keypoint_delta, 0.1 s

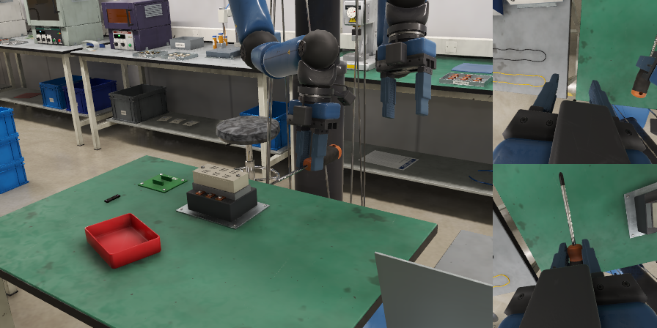R 106 394 1002, -11 98 -19, -71 5 70, 26. L 275 277 945, -9 91 -41, -71 23 67, 56. Base. Camera 560, -2 36 93, 100 5 0

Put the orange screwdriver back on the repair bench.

R499524500491500509509499492 L500500500 B500500500
